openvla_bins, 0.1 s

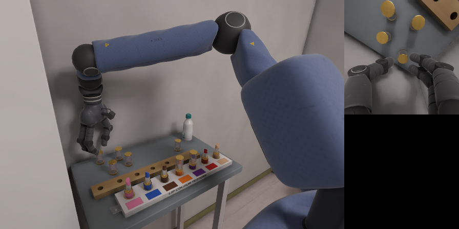R -286 120 733, -4 92 39, -39 35 -85, 35, tips 0 -30 177, 15 28 178, -15 28 178. Base. Camera 469, 2 -93 -37

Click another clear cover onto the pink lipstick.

128 133 130 128 128 128 59 128 128 128 128 128 128 128 128 128 128 128 128
